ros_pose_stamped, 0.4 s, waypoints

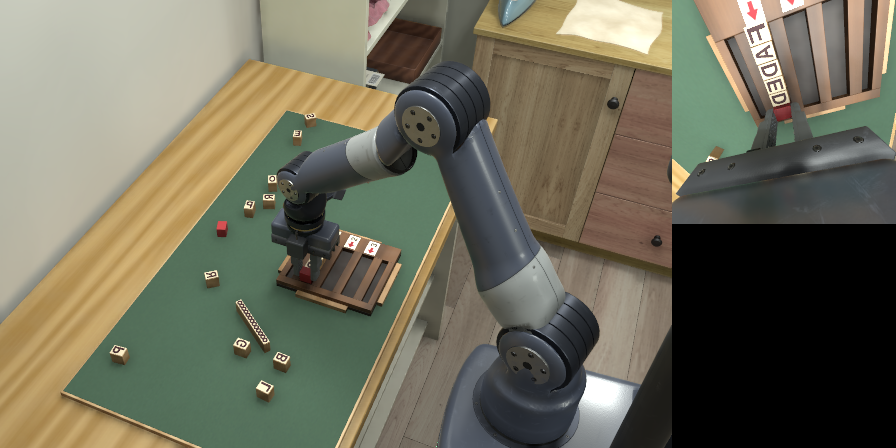R 482 -153 55, 0 -1 -100, -100 7 0, 23. Base. Camera 141 713 1079, 22 -68 -70, -95 -32 1
pose: {position: {x: 0.4818, y: -0.1532, z: 0.0551}, orientation: {x: 0.682, y: -0.732, z: 0.003, w: 0.002}}
gripper: {position: 0.0227}
base: {forward: 0.0000, left: 0.0000, turn_left: 0.000}

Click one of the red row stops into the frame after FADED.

pose: {position: {x: 0.4816, y: -0.1531, z: 0.0445}, orientation: {x: 0.682, y: -0.732, z: 0.003, w: 0.002}}
gripper: {position: 0.0097}
base: {forward: 0.0000, left: -0.0001, turn_left: 0.000}
